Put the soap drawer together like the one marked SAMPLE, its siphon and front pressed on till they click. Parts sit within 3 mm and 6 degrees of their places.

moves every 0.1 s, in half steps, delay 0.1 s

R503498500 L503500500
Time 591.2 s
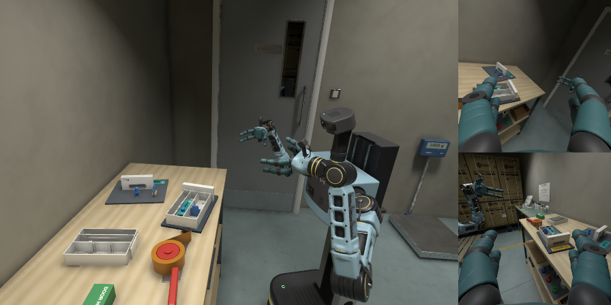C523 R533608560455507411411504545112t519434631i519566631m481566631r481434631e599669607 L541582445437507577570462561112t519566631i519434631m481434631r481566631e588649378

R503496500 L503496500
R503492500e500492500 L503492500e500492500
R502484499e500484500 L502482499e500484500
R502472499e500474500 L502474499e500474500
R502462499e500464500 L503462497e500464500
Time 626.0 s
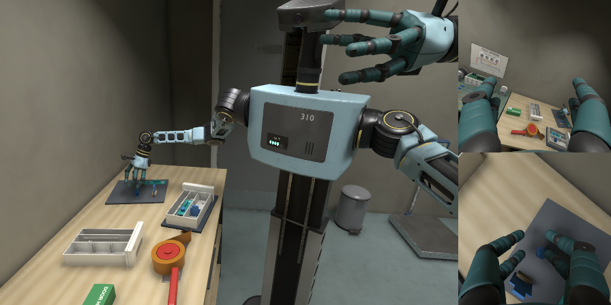C523 R391648508467590472439501579030t519477631i519524631m481524631r481477631e484587512 L535497343401507509506462592112t519566631i519434631m481434631r481566631e615565330

hold
R500500503501502502500
R501500502
hold
R503500500t500505500i500496500m500495500r500505500
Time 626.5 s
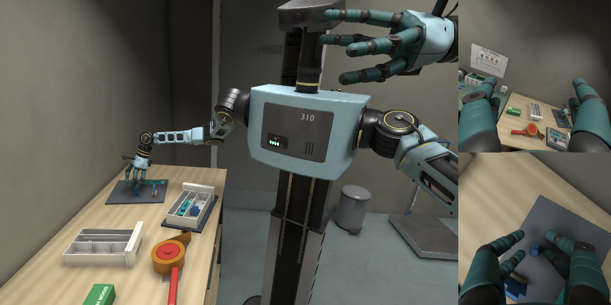C523 R391649509465590474441501580030t519477631i519523631m481524631r481477631e484587512 L535497343401507509506462592112t519566631i519434631m481434631r481566631e615564330

R503508500501500502500
R504516502t500505500i500496500m500495500
R504524502t500505500i500496500m500495500r500505500
R504528502t500505500i500496500m500495500r500504500
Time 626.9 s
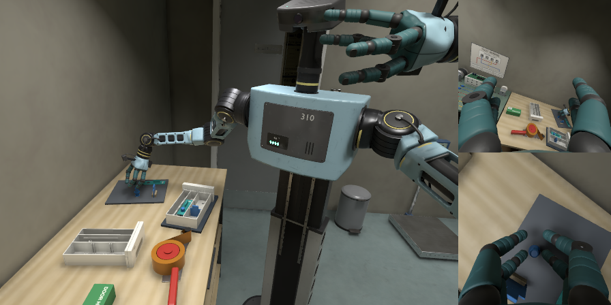C523 R391652509465590474440500580019t519484631i519519631m481518631r481482631e484587511 L535497343401507509506462592112t519566631i519434631m481434631r481566631e615564330

R503524500t500505500i500496500m500495500r500504500
R503518500t500505500i500496500m500495500r500504500
Rt500505500i500496500m500495500r500504500
Rt500505500i500496500m500499500r500499500
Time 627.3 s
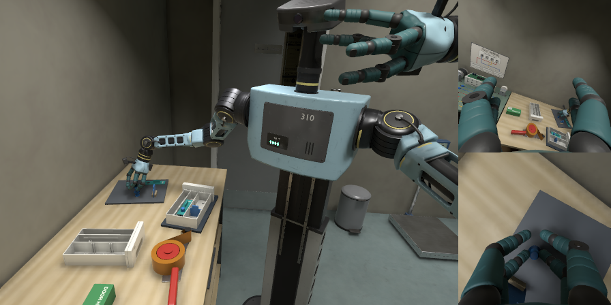C523 R391654509465590474440500580009t519489631i519515631m481514632r481485631e484588510 L535497343401507509506462592112t519566631i519434631m481434631r481566631e615564330

Rt500505500i500496500m500500499r500499500
Rt500505500i500496500m500500499
R500500500t500504500i500496501
Ri500498500
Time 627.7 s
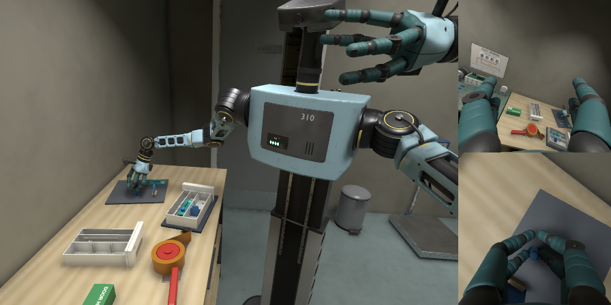C523 R391655509465590474441500580000t519495631i519510631m481514631r481484631e484588510 L535497343401507509506462592112t519566631i519434631m481434631r481566631e615565330

Rt500506497i500491496m500489496r500512496
Rt500515490i500477486m500474487r500527487
Rt500524483i500465474m500463475r500538475
Rt500518488i500472481m500469481r500532481
R503496500t500511493i500481488m500477488r500523488
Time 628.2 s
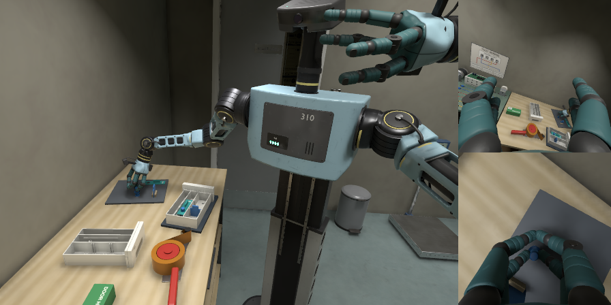C523 R391655509465590474441500580000t519498629i519508630m481512630r481486631e484588510 L535497343401507509506462592112t519566631i519434631m481434631r481566631e615564330

R503492500t500504497i500491495m500486494r500514494
R503482500t500498501i500501500m500496499r500504499
R503472500t500497501i500502500m500497499r500504499
R503456500
R503444500e510490512
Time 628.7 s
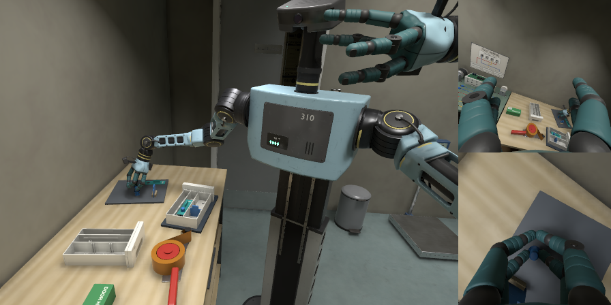C523 R391652509465590474441500580000t519495630i519510630m481513631r481485631e485587511 L535497343401507509506462592112t519566631i519434631m481434631r481566631e615564330

R501440502t500510495i500484492m500480491r500520491
R501442502t500521487i500470480m500466479r500534479
R501458502t500524483i500466473m500460471r500540471
R503474500500500500500t500518488i500473481m500467478r500534478
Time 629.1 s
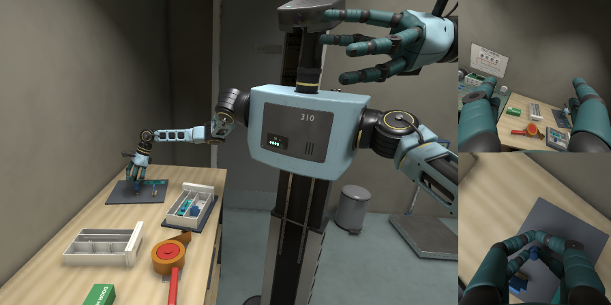C523 R391644509465590474441500580000t519497629i519507628m481512631r481486631e486585513 L535497343401507509506462592112t519566631i519434631m481434631r481566631e615564330

R503490500t500512493i500482489m500474486r500526486
Rt500505497i500491495m500483492r500517492
Rt500499500i500500499m500493497r500508497
Rt500496501i500505501m500497499r500503499
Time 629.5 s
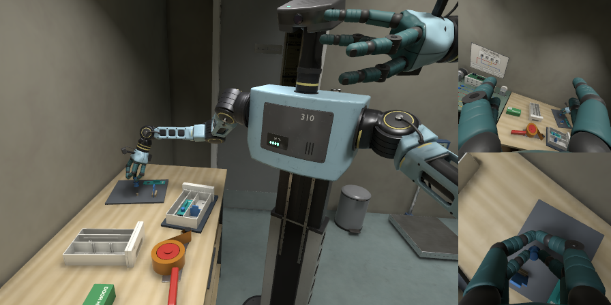C523 R391642509465590474441500580000t519496629i519508628m481512631r481486631e486585514 L535497343401507509506462592112t519566631i519434631m481434631r481566631e615564330

Rt500496501
Rt500498501i500503501
Rt500510495i500486493m500480491r500520491
R502496499t500521487i500471481m500466478r500534479
Rt500524483i500466474m500460470r500540471
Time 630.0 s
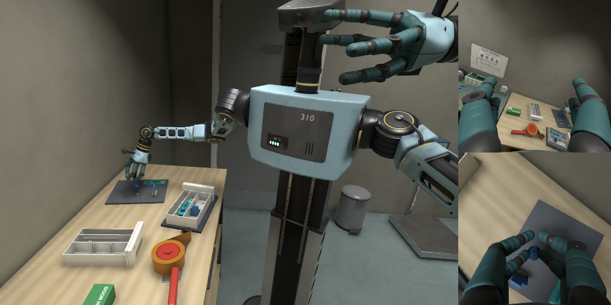C523 R391642509465590474441500580000t519496628i519508628m481512631r481486631e486585514 L535497343401507509506462592112t519566631i519434631m481434631r481566631e615564330

Rt500517489i500475482m500467478r500534478
R503498500t500510494i500483490m500475486r500526486
Rt500504498i500492496m500483492r500517492
Rt500497501i500502501m500493497r500508497
Rt500495503i500506503m500497499r500504499
Rt500495502i500506502r500504499
